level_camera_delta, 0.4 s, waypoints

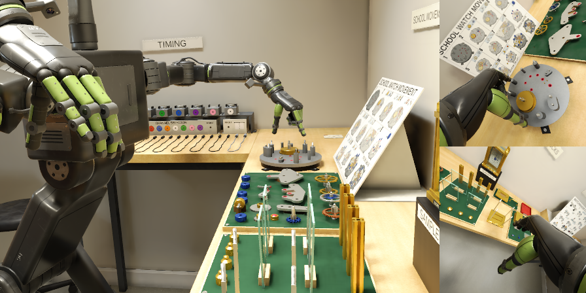R -178 89 472, 0 100 0, 93 0 -36, 96, tips 15 -12 123, 21 106 124, 4 106 125, -13 107 122, -28 104 102. L 217 256 1344, 2 100 -2, -73 3 68, 70, tips 15 12 123, 15 -103 125, 6 -43 75, -10 -40 66, -22 -39 60. Base. Camera 344, -1 21 98, 100 5 0

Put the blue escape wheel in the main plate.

R500500500 L494499459499498500474t500483498i500520490m500500500r500500500l500500500 B500500500
